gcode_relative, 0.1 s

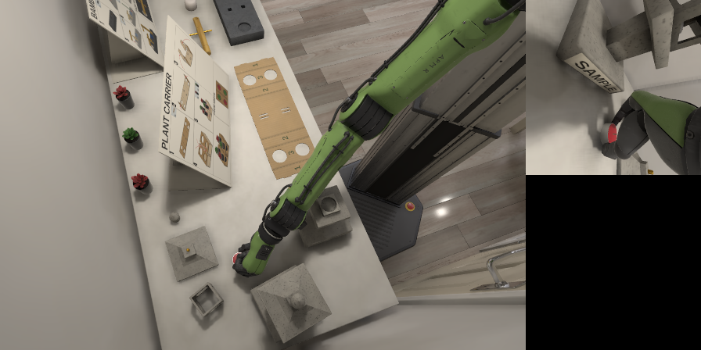R 543 -449 17, 14 -57 -81, 97 24 0, 21, tips 15 21 125, 15 71 126, 6 43 74, -10 40 66. Base. Camera 639 -375 931, -36 -11 -93, -37 93 3

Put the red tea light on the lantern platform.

G91 G1 X-0.1 Y0.4 Z0.0 A0.0 B0.0 C0.0 S5.5
M100 (thumb) 0.4 5.1 -1.0
M100 (index) 1.0 -4.4 -1.0
M100 (middle) 0.0 -0.1 -2.0
M100 (ring) 0.0 0.0 -1.1
